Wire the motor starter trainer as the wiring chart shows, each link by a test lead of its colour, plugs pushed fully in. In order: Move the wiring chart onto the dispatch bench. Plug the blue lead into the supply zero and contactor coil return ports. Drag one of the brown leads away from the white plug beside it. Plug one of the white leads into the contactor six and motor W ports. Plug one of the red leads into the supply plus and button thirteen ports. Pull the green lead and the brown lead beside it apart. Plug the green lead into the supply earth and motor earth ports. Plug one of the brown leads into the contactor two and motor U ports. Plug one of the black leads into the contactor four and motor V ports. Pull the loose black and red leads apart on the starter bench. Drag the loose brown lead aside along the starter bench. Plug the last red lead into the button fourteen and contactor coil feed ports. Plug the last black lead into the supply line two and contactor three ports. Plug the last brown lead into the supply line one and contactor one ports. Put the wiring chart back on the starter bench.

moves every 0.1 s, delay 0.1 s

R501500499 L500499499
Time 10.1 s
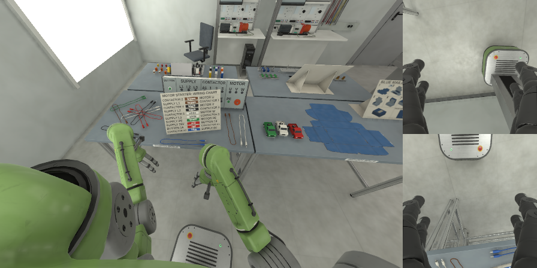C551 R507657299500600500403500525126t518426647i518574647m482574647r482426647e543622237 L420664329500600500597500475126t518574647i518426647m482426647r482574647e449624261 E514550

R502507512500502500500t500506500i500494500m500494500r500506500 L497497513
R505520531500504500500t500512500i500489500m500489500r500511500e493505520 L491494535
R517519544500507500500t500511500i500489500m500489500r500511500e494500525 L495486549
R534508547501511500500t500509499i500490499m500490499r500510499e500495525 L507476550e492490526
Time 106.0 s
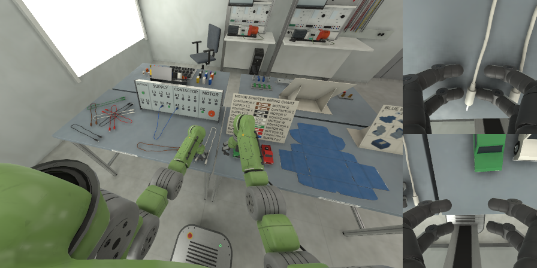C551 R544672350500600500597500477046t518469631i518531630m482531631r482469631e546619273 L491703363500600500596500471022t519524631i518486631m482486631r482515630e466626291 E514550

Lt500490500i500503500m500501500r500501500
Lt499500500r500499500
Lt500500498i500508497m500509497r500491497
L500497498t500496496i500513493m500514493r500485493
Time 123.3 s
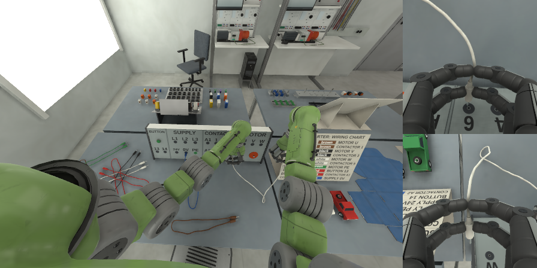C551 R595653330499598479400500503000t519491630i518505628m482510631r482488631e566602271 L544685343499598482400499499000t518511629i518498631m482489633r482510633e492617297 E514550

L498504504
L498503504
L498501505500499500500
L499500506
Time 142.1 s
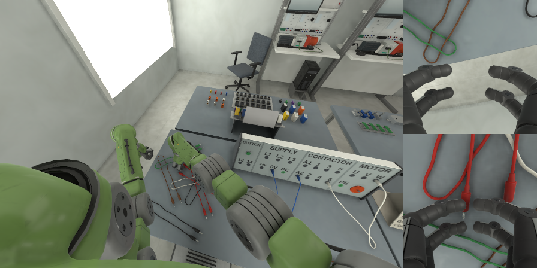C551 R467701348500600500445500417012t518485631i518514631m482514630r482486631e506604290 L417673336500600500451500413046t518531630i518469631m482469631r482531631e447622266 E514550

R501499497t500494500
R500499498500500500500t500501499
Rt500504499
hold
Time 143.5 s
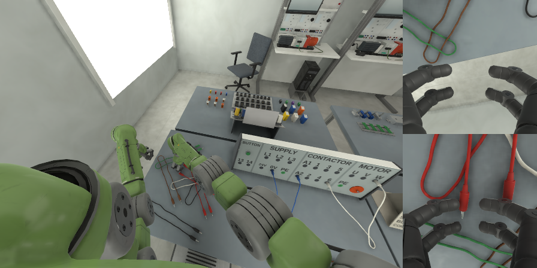C551 R467702347500600500444500417025t519480631i518520631m482520631r482479631e506606289 L417674336500600500451500413046t518531630i518469631m482469631r482531631e447622265 E514550

R496471501500502500500t500490500i500510500m500510500r500490500e503511494
R491467504500502500500e494487504
R486465507500503500500m500505500
R484467508
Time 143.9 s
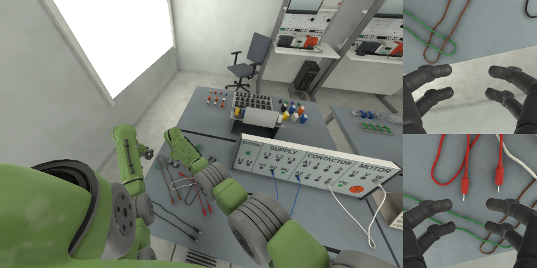C551 R463690350500600501442500418044t519470631i518529631m482529631r482470631e507611287 L417674336500600500451500413046t518531630i518469631m482469631r482531631e447622266 E514550

R489478505499502500500
R497491500
R501497497500500500500e499498502
hold
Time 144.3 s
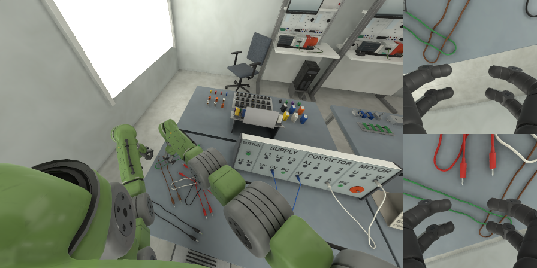C551 R460683352500600500440500420045t519469631i518530631m482531631r482469631e503597291 L417674336500600500451500413046t518531630i518469631m482469631r482531631e447622265 E514550

hold
R512508493500502500500t500501500i500497500m500497500r500503500
R521519488500504500500t500507500i500495500m500491500r500505500
R528526483500505500500i500495500m500495500r500505500
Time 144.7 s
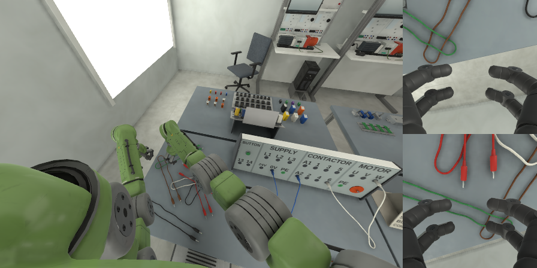C551 R462686350500600500439500421043t519470631i518529631m482529631r482471631e504603290 L417674336500600500451500413046t518531630i518469631m482469631r482531631e447622265 E514550

R529525484501506500500i500495500m500495500r500505500
R527528485500505500500t500502500i500495500m500496500r500505500
R518527489500503500500t500502500i500495500m500496500r500505500
R509522495500502500500t500502500
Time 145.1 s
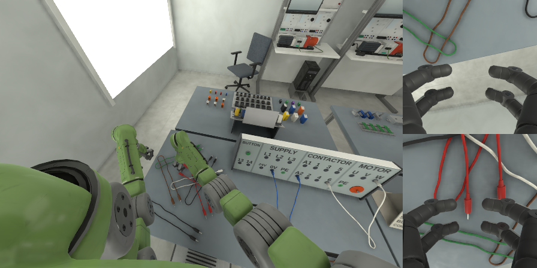C551 R472697345500600500433500425031t519476631i518523631m482522631r482477631e513622281 L417674336500600500451500413046t518531630i518469631m482469631r482531631e447622266 E514550

R504518497t500499499i500499499r500501499
R501512499t500502499i500495498m500495498r500505498
R501510498t500502500i500499500m500499500r500501500
R501505499t500503499i500497499m500497499r500504499
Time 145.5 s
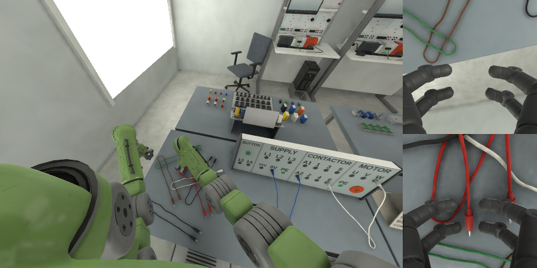C551 R474704344500600500432500426025t519478630i518519630m482519630r482481630e514623280 L417674336500600500451500413046t518531630i518469631m482469631r482531631e447622266 E514550

Rt500501500i500502501m500502501r500498501
hold
hold
hold
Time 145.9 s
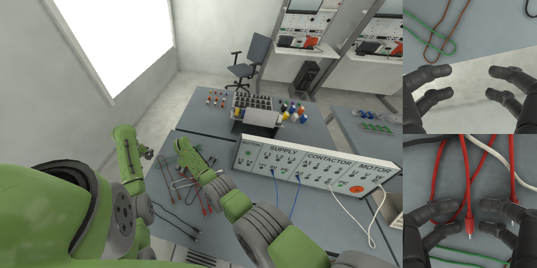C551 R474705344500600500432500426024t519480630i518520630m482520631r482480631e514623281 L417674336500600500451500413046t518531630i518469631m482469631r482531631e447622266 E514550

Rt500503500i500497500m500497500r500503500
Rt500505500i500495500m500495500r500505500
R501500499t500505500i500495500m500495500r500505500
Ri500495500m500495500r500505500
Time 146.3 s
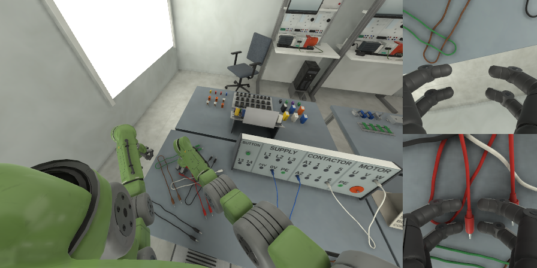C551 R474705344500600500433500426017t519483630i518517631m482517631r482483631e514623281 L417674336500600500451500413046t518531630i518469631m482469631r482531631e447622266 E514550

Rt500503500i500495500m500495500r500505500
Ri500496500m500496500r500505500
Rt500503500i500497500m500499500r500501500
R501500498t500499500i500499500m500498499r500501499
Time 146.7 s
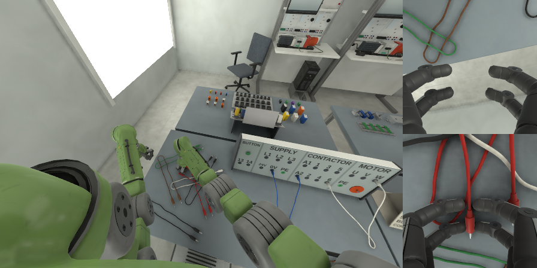C551 R474705345500600500432500426009t519487630i518511630m482513631r482487631e514623281 L417674336500600500451500413046t518531630i518469631m482469631r482531631e447622266 E514550

Rt500502499i500495498m500494497r500506497
Rt500505497i500491495m500489495r500511495
Rt500509495i500487492m500485492r500516492
Ri500489493m500484491r500516491
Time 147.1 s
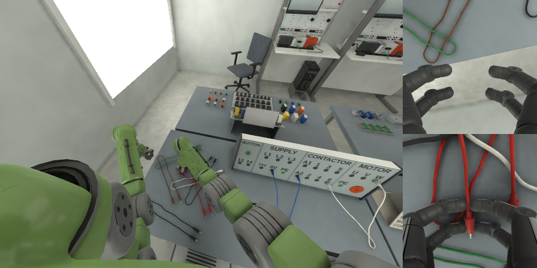C551 R474705344500600500432500426000t519490629i518506628m482512630r482488630e514623281 L417674336500600500451500413046t518531630i518469631m482469631r482531631e447622266 E514550

Ri500490494m500485492r500515492
Rt500505498i500491496m500486493r500514493
Ri500492496m500487494r500513494
R499495500500499500500t500504498i500493496m500488494r500512494
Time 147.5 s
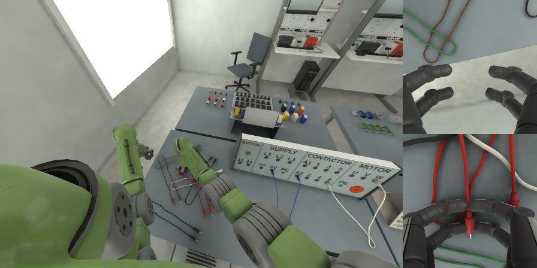C551 R474705344500600500432500426000t519490629i518505629m482511630r482488630e514623281 L417674336500600500451500413046t518531630i518469631m482469631r482531631e447622266 E514550

R495492502t500503498i500495497m500489495r500511495
R490493507500497500500t500502499i500496498m500491496r500509496
R486496509500496500500i500498499m500492497r500508497
R488497507501496500500t500501500m500493497r500507497e479449526
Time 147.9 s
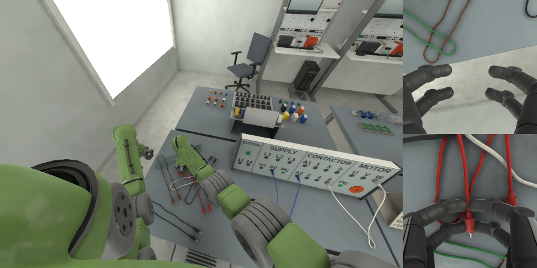C551 R471704346500600500435500424000t519490629i518506629m482512631r482488631e512619284 L417674336500600500451500413046t518531630i518469631m482469631r482531631e447622266 E514550

Ri500499500m500493497r500507497e487464516
Rm500494498r500506498
Rt499500500i500499500
Ri500501500m500495498r500505498
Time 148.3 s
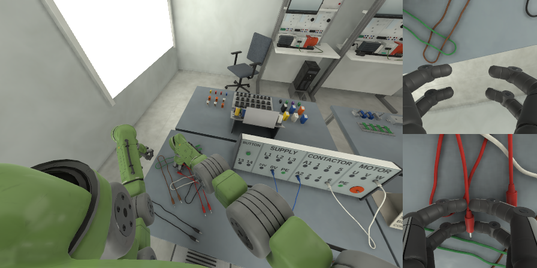C551 R468704348500600500437501422000t519490630i518506629m482512632r482488632e506604290 L417674336500600500451500413046t518531630i518469631m482469631r482531631e447622265 E514550

hold
R501498498
Rt501500500m500496498r500505498
hold
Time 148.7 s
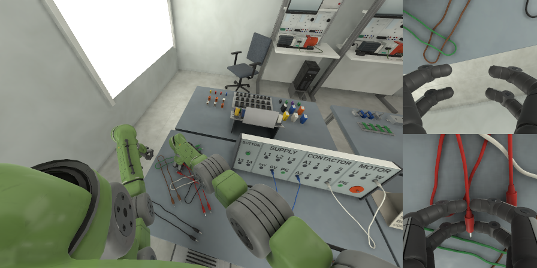C551 R468703348500600501437501423002t518489630i518508630m482512632r482487632e506605290 L417674336500600500451500413046t518531630i518469631m482469631r482531631e447622266 E514550

Rt500498500i500502500m500498498r500502498e501506499
Rt500494500i500508501m500504499r500497498e503512496
R501499497t500491501i500512501m500508499r500493499
Rt500493500m500508499r500493499
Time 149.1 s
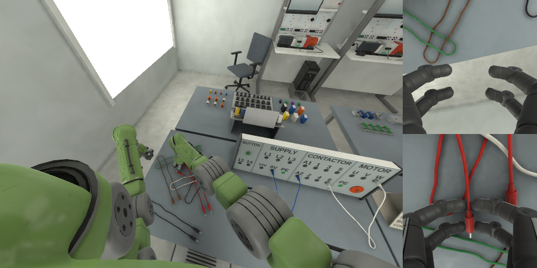C551 R468703348500600500437500423011t518485630i518512630m482514631r482486631e507607289 L417674336500600500451500413046t518531630i518469631m482469631r482531631e447622265 E514550

Rt500496500i500506500m500505500
hold
hold
hold
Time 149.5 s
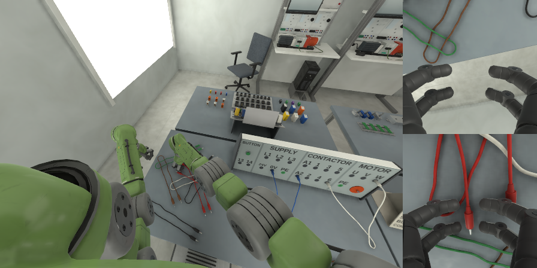C551 R468703348500600501437501423025t518479630i518520631m482520631r482480630e507607289 L417674336500600500451500413046t518531630i518469631m482469631r482531631e447622266 E514550

R501498498
hold
hold
hold
hold
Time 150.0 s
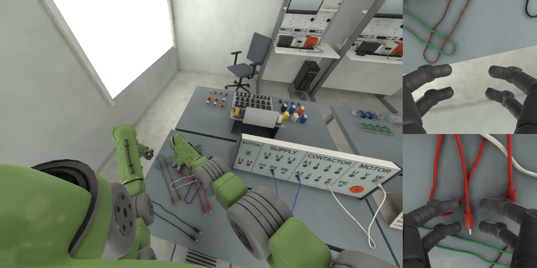C551 R468703348500600501437501423025t518479631i518520631m482520631r482480630e507607289 L417674336500600500451500413046t518531630i518469631m482469631r482531631e447622266 E514550

R501490499t500499500i500502500m500502500r500498500
R500479499t500493500i500507500m500507500r500493500
R499471499500499501500t500490500i500510500m500510500r500490500
R497466501500497500500
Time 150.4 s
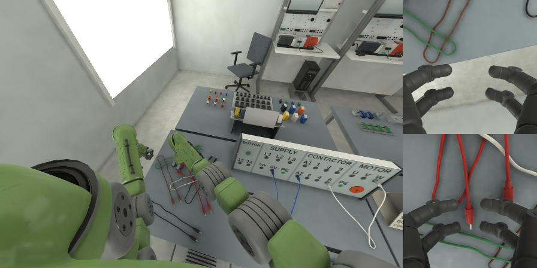C551 R468699348500600501437501423030t518477631i518523631m482523631r482477631e509613286 L417674336500600500451500413046t518531630i518469631m482469631r482531631e447622265 E514550

R495463504499497500500
R494464505499497500500
R496476503499498500500
hold
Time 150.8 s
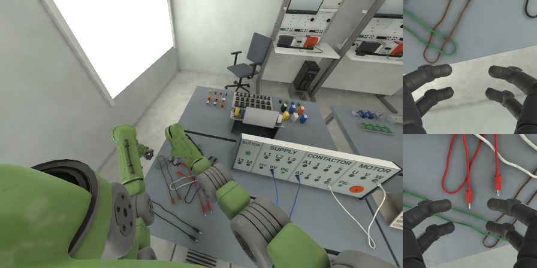C551 R465685350499600500440500420045t518469630i518530631m482530631r482469631e509612286 L417674336500600500451500413046t518531630i518469631m482469631r482531631e447622266 E514550

hold
hold
hold
hold
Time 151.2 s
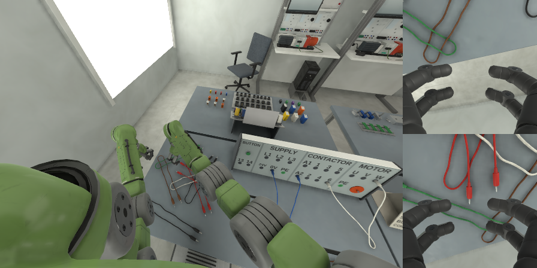C551 R465683350500600500441499420046t518469630i518531631m482531631r482469631e508610287 L417674336500600500451500413046t518531630i518469631m482469631r482531631e447622265 E514550

R502499498
hold
hold
hold
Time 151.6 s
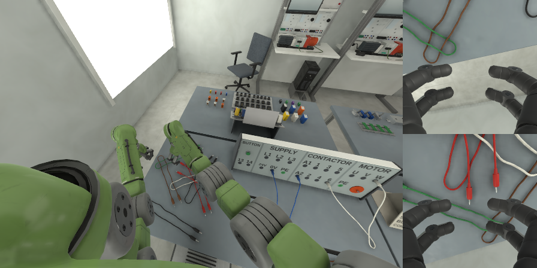C551 R465683350500600500441499420046t518469630i518531631m482531631r482469631e508611286 L417674336500600500451500413046t518531630i518469631m482469631r482531631e447622266 E514550

R497498483500495500500e501517486
R494498467501491500500e503532476
R493500459501490499500
R493499462500490499500
